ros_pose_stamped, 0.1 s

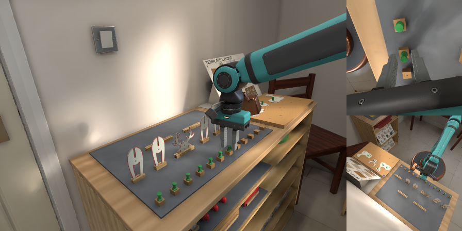R 484 151 40, 0 0 -100, 94 35 0, 26. Base. Camera 47 574 377, 83 -43 -35, -48 -88 -6
pose: {position: {x: 0.4836, y: 0.1510, z: 0.0399}, orientation: {x: 0.570, y: 0.822, z: -0.002, w: 0.001}}
gripper: {position: 0.0258}
base: {forward: 0.0000, left: 0.0000, turn_left: 0.000}

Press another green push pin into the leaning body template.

pose: {position: {x: 0.4834, y: 0.1522, z: 0.0354}, orientation: {x: 0.570, y: 0.822, z: 0.000, w: -0.002}}
base: {forward: 0.0002, left: -0.0001, turn_left: 0.000}
